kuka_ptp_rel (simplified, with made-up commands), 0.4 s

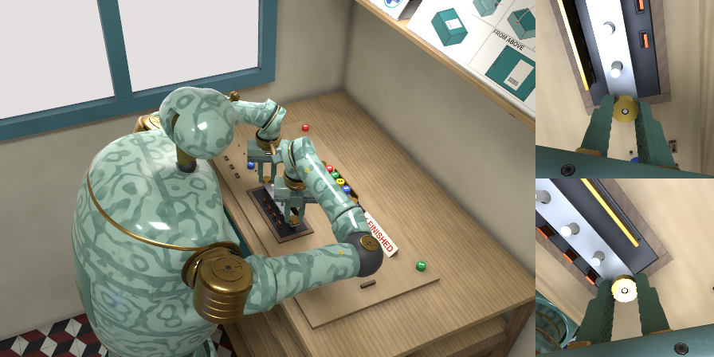R joints 94 4 -78 103 -145 129 166, 416 50 68, 0 0 -100, 90 -44 0, 22. L joints 74 51 -53 130 140 -144 -165, 417 223 67, -1 0 -100, -91 41 1, 22. Torso joints 196. Base. Camera -89 -834 1080, 33 68 -65, 91 -41 2

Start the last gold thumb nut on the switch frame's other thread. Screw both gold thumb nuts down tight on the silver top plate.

R: PTP_REL {A1 2.90, A2 0.82, A3 -2.77, A4 0.36, A5 5.68, A6 -5.65, A7 -25.75}
R: GRIP(32.4)
L: PTP_REL {A1 3.72, A2 1.70, A3 -4.53, A4 0.00, A5 -3.51, A6 6.52, A7 24.88}
L: GRIP(37.2)
SET_torso({t1 0.9})
